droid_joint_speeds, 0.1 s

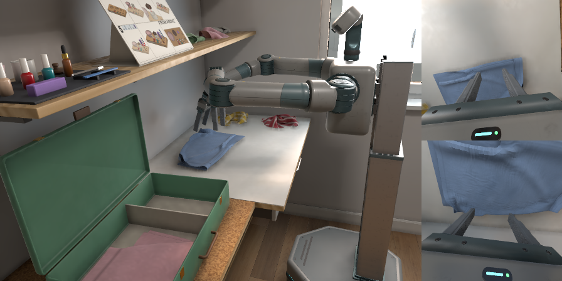R joints 94 9 -106 64 -97 67 -122, 820 -33 121, 35 0 -94, 0 100 0, 97. L joints 95 26 -91 93 95 -91 61, 635 103 187, 0 0 -100, 10 100 0, 61. Torso joints 689. Base. Camera -26 1497 738, 42 -82 -38, -90 -43 -7

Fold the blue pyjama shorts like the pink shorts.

[0.15, 0.32, 0.05, 0.57, 0.18, 0.26, 0.27, 0.38, 0.00, 0.00, 0.00, 0.00, 0.00, 0.00, 0.00, 0.52, 0.000, 0.000, 0.000, 0.00]
